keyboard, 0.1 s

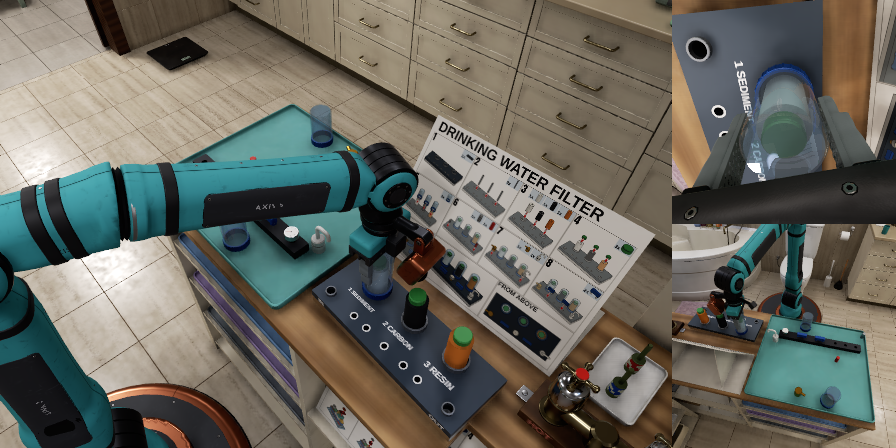R 56 741 562, 0 100 0, 68 0 73, 55. Camera 844, -2 74 67, 100 3 0

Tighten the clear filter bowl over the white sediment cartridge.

> z17
